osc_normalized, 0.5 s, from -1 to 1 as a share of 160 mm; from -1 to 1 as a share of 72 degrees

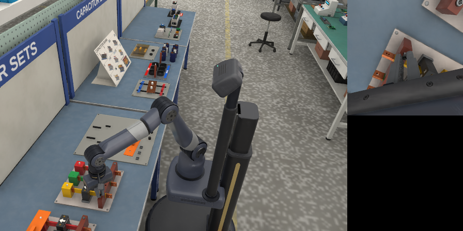R 434 369 894, -1 -1 -100, 71 70 -2, 10. Base. Camera 87 1188 1945, 6 -81 -58, -99 -13 8

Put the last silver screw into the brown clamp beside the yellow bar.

[0.003, 0.005, -0.064, 0.000, 0.000, 0.000, 1.00, 0.000, 0.000, 0.000]
